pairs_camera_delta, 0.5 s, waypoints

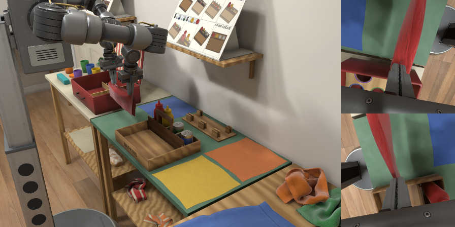R -196 -104 1685, -8 81 59, 84 -26 47, 2. L -299 -170 1829, 8 92 37, -84 26 -47, 2. Base. Camera 842, -3 -90 -44

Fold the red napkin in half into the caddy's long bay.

R: position x=+0 y=-10 z=-4 rotation rx=-0.1 ry=-0.1 rz=+0.0 grip=-1 | L: position x=+0 y=-10 z=-5 rotation rx=+0.1 ry=+0.0 rz=+0.2 grip=-1 | base forward=+0 left=+0 turn_left=+0.0
